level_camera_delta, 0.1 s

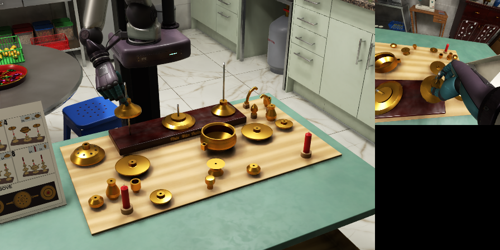R -219 639 1270, 43 90 3, 6 0 -100, 11, tips 15 28 124, 15 63 125, 7 45 63, -10 43 56, -22 41 51. Base. Camera 809, -1 50 86, 100 3 0

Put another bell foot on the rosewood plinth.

R500554500500500500489t502520494i503482494m500500500r500500500l501499501 B500500500
